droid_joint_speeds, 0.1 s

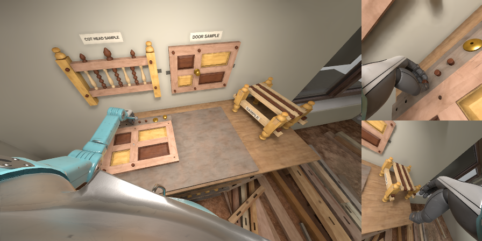R joints 120 87 -113 117 61 -56 45, 470 -426 417, 21 -2 -98, 97 -10 21, 58, tips 15 11 125, 21 84 126, 5 84 126. L joints 15 26 8 67 13 -50 17, 479 511 59, 0 0 -100, -86 -51 0, 7, tips 16 -37 123, 24 -59 125, 6 -59 124. Torso joints 510. Base. Head 19 50. Camera 93 25 703, 61 21 -77, 33 -95 0

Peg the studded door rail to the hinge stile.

[0.00, 0.00, 0.00, 0.01, 0.00, 0.00, 0.00, 0.39, 0.000, 0.000, 0.000, 0.000, 0.000, 0.000, 0.000, 0.000, 0.000, -0.11, 0.06, 0.06, 0.43, 0.04, -0.34, 0.05, 1.00, 0.000, 0.000, 0.000, 0.000, 0.000, 0.000, 0.003, 0.000, 0.012, 0.000, 0.000, 0.000, 0.00, 0.00, 0.00]
